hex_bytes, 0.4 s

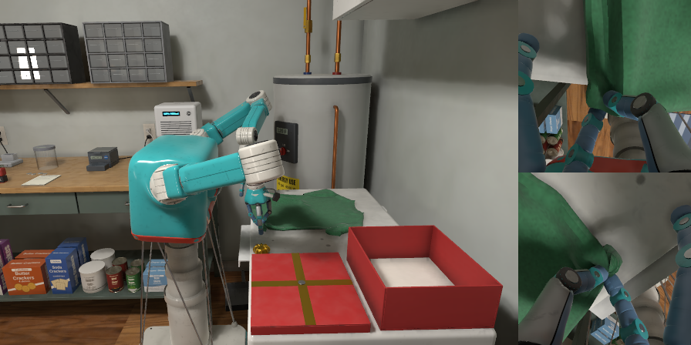R -3 498 1066, 11 99 0, -99 11 -1, 0, tips 0 -5 123, 76 0 121, 0 7 126, -75 0 122. L -29 461 1317, 10 99 6, 77 -4 -64, 0, tips 0 8 123, 75 0 122, 0 -5 127, -75 0 122. Base. Camera 529, 0 29 96, 100 2 0

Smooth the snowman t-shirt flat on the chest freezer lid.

800800800800800800FFB80080080080080080080080080080080080077D8767F18727FEB60FFF800800800800800800800800800800800800800800800
